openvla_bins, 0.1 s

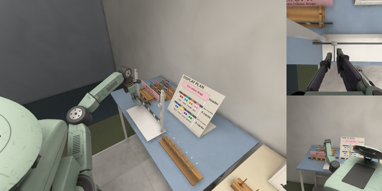R -64 26 970, 21 70 68, 49 52 -70, 14. Base. Camera 747, -7 -80 -60

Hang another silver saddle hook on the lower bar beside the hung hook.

127 124 122 128 129 130 30 128 128 128
